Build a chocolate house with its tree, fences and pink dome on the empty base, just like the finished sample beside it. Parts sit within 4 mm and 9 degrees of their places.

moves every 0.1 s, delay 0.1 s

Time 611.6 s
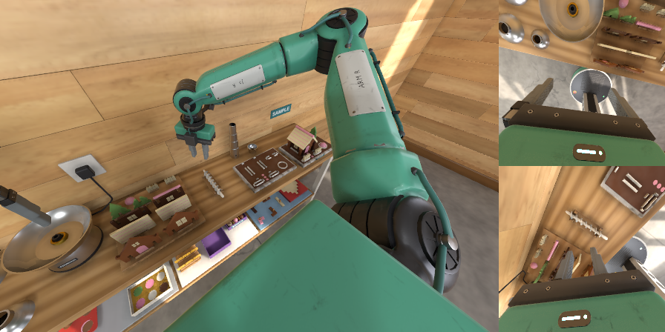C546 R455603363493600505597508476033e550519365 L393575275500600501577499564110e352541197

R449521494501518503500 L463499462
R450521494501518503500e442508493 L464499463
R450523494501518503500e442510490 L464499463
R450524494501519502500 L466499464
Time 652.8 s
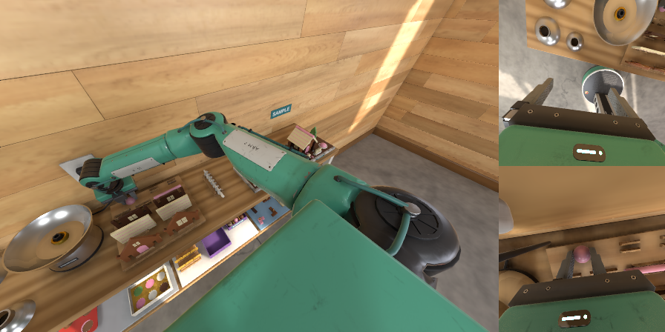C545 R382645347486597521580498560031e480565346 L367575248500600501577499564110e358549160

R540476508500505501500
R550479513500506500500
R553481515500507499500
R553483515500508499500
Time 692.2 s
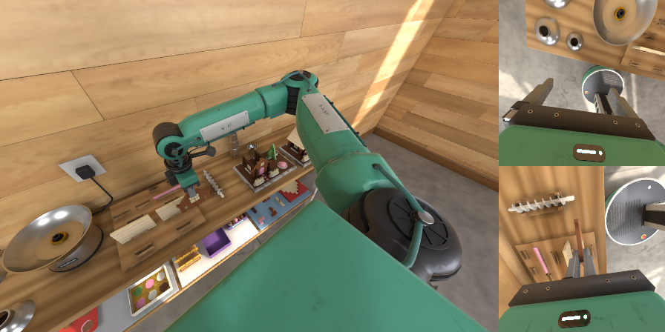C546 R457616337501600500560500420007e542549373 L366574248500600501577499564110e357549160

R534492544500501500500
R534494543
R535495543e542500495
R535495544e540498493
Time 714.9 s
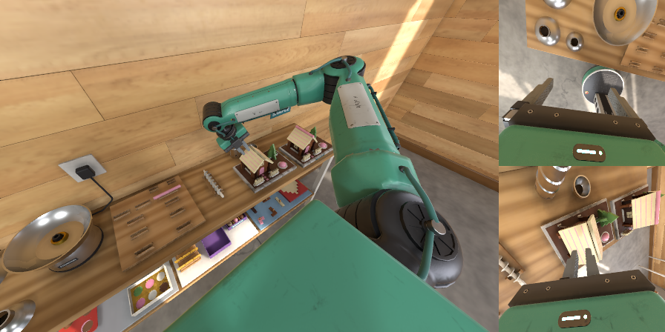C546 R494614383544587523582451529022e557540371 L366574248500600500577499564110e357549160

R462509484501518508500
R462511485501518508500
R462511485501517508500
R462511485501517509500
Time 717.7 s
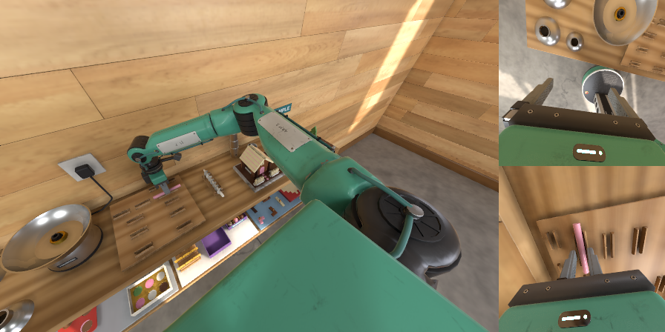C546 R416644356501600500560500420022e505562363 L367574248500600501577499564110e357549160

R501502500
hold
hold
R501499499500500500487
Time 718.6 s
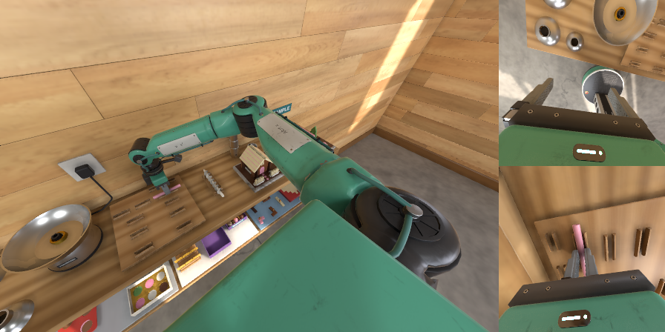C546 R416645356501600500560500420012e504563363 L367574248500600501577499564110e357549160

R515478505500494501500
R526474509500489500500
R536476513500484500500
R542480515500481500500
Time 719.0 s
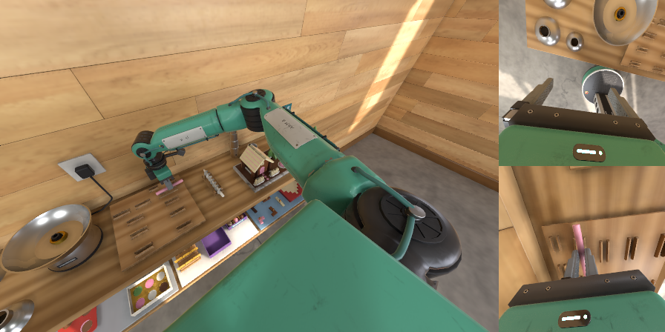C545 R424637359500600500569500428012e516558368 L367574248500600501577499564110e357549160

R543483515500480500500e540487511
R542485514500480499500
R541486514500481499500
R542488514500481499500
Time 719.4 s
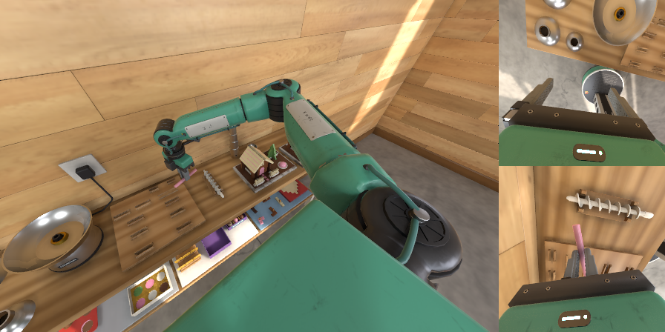C546 R439632364500600500585500448012e529554371 L367575248500600501577499564110e357549160

R541488514500481500500
R541488514500481500500
R542488514500481499500
R542489514500481499500
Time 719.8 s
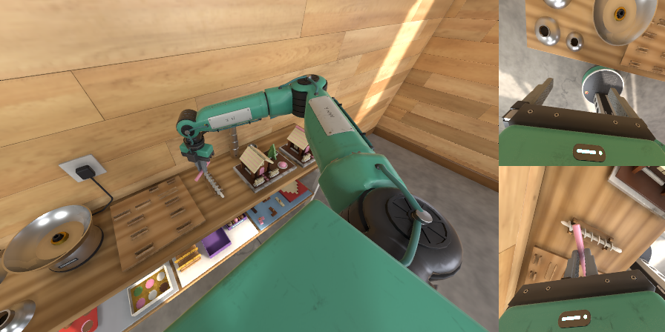C546 R458626371500600500597500477012e551552373 L366575248500600501577499564110e357549160

R542489515500481500500e539495496
R542489515500481500500
R541489514500481499500
R541489514500481499500
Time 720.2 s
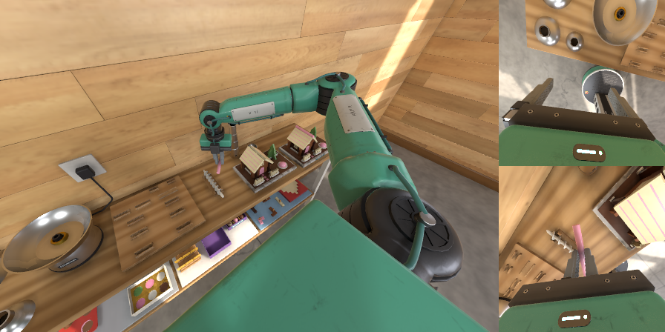C546 R476622377501600500600499506012e569550370 L366575248500600501577499564110e357549160

R541489514500481499500
R541489514500481499500
R541490514500481500500
R541491514500481500500e533499486
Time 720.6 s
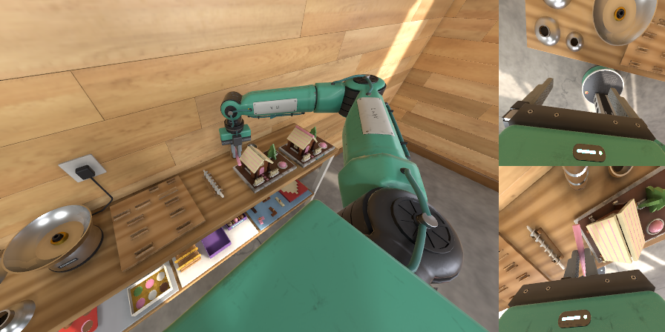C546 R491618383501600500595499530012e581551367 L366575248500600501577499564110e357549160

R540492513500482499500
R532495511500485499500
R523499508500489500500
R512500504501494500500
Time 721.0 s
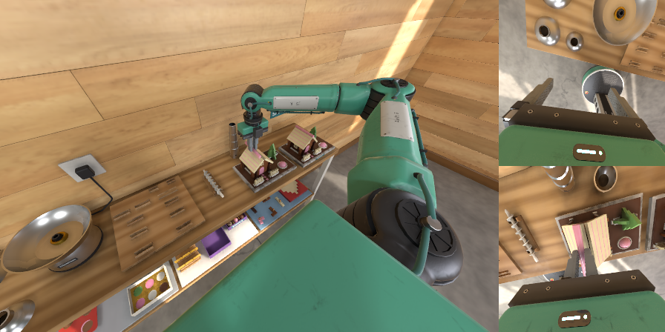C546 R508615389501600500583499555012e596552360 L366574248500600501577499564110e357549160

hold
hold
hold
R501499499
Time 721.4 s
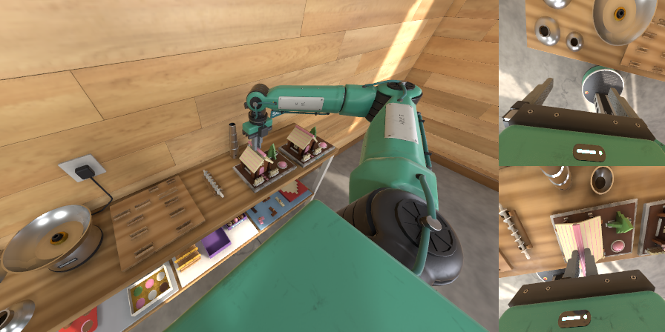C546 R510615389501600501581499558012e597552360 L366574248500600501577499564110e357549160

R501500499
R501504499
R500508499
R500509499
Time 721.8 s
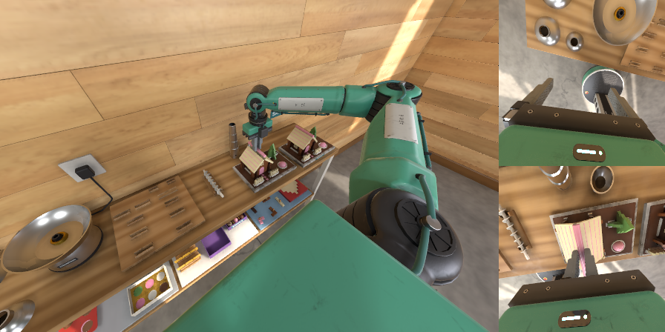C546 R510617389501600501581499558012e597552360 L366574248500600501577499564110e357549160

R500508499
R501505499
R501502499500500500513
hold
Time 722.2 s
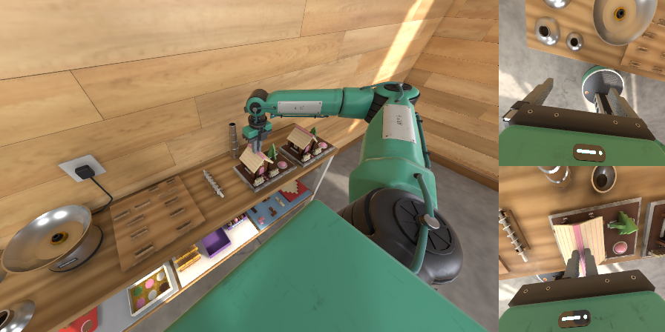C545 R510619389501600501582499558018e597553360 L366574248500600501577499564110e357549160

hold
hold
R500496499
R501486499
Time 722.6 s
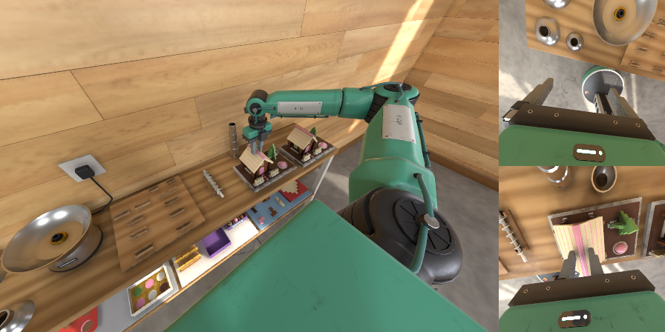C546 R510620389501600501581499558025e597553360 L366574248500600501577499564110e357549160

R504475500
R514466501
R525462501500500500540
R535464503500501500540
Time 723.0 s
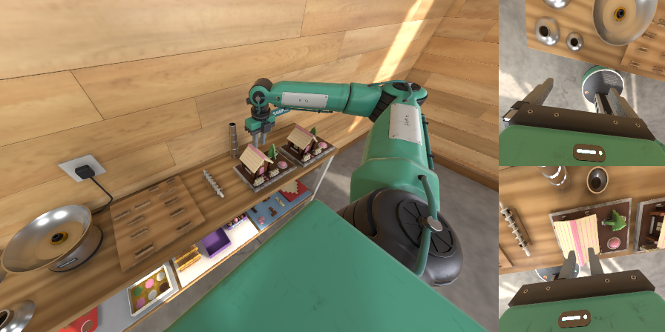C546 R515606390501600501581499558031e602552357 L366574248500600501577499564110e357549160

R541469503500500500540
R545475504500500499540
R546478504501500499539
R547480504
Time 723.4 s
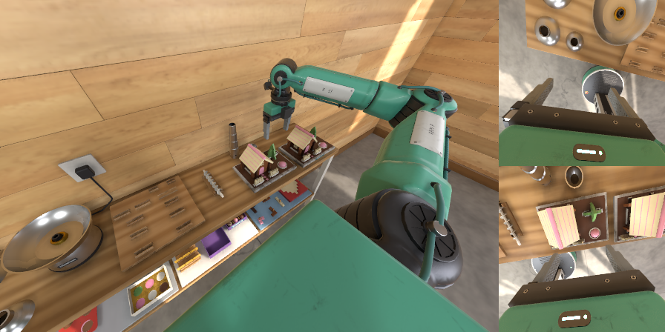C546 R533595392501600501582499558110e614554348 L366574248500600501577499564110e357549160

R546482504
R537488503
R526495502
R513499501
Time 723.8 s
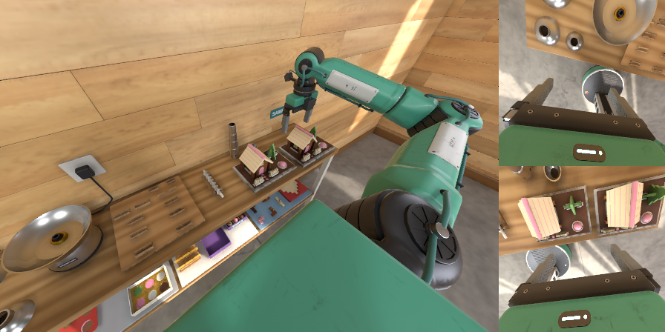C545 R548590393501600501581499558110e620557341 L366574248500600501577499564110e356549160

hold
R500499499
hold
hold
hold
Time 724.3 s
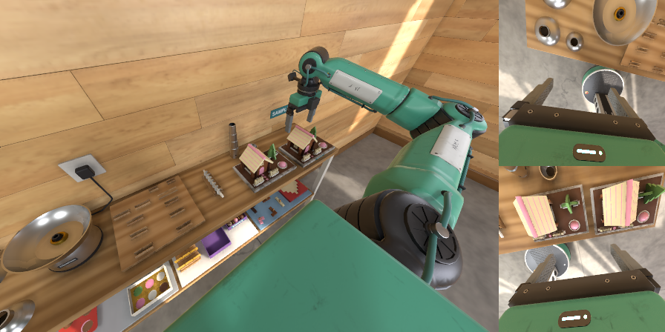C546 R550590393501600501582498558110e622558339 L366574248500600501577500564110e356549160

R500499498
hold
hold
R500499499
hold
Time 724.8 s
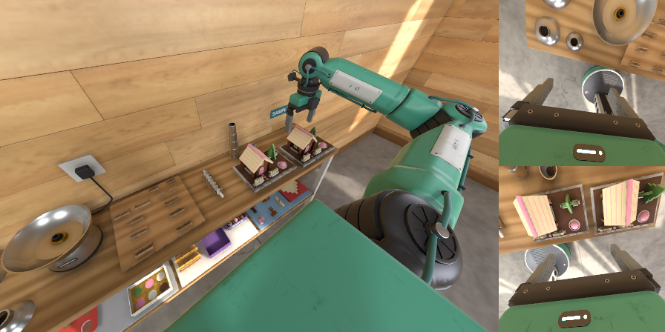C546 R550590393501600501582498558110e622558339 L366574248500600501577500564110e356549160

hold
hold
hold
hold
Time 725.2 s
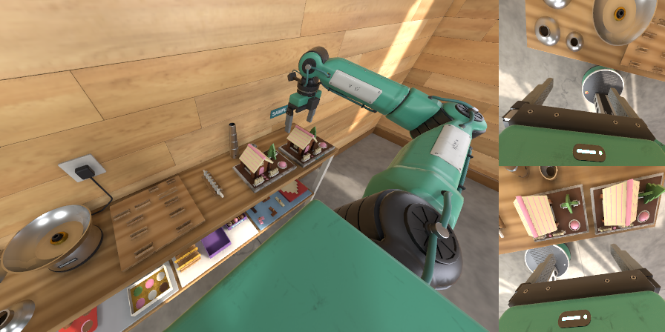C546 R550590393501600501582498558110e622558339 L366574248500600501577500564110e356549160

hold
hold
hold
hold
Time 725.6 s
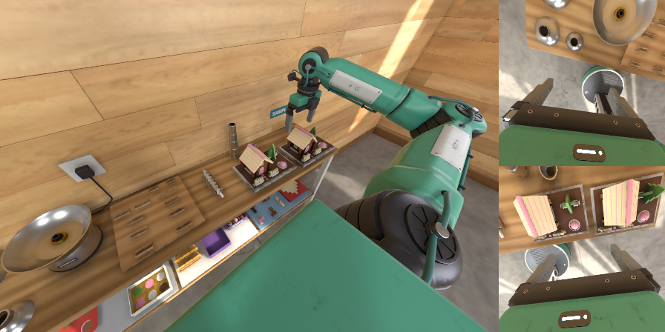C546 R550590393501600501582498558110e622558339 L366574248500600501577500564110e356549160

done
